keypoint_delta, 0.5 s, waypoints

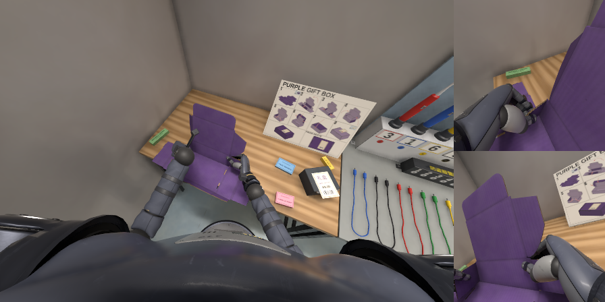R 11 665 362, -75 43 50, 47 -19 86, 0, tips 20 45 123, 21 57 127, 4 50 125, -12 50 119, -27 47 108. L -197 664 413, 23 89 39, 87 -2 -49, 0, tips 16 -39 124, 20 -54 126, 4 -50 125, -12 -46 120, -28 -49 109. Base. Head 5 59. Camera 723, 0 86 52, 100 0 0

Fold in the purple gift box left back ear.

R498502501501500500501500500t492536476i497469485m500495497r500500500l500500501 L580515489416490547403481527t502474488i500518492m501506497r501500500l500500500 B500500500
